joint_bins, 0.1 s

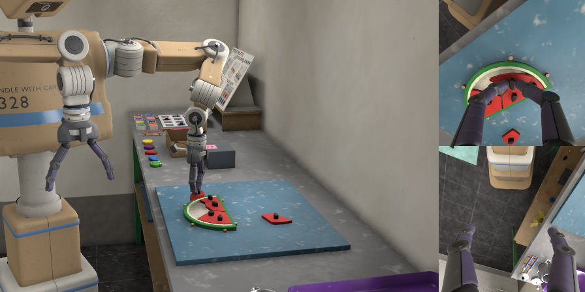R joints 108 -15 -96 74 -84 19 89, 347 23 249, 0 0 -100, 0 100 0, 126, tips 0 -74 146, 0 74 147. L joints 75 93 -106 134 -66 -21 78, 162 445 81, 0 0 -100, -66 76 0, 9, tips 0 14 145, 0 -12 146. Torso joints 589. Base. Camera 1527 -350 693, -81 52 -29, 54 84 1

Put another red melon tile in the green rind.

128 128 128 128 128 128 128 255 128 128 128 128 128 128 125 125 126 124 133 126 125 0 128 128 128 128 128 128 128 128 128 128
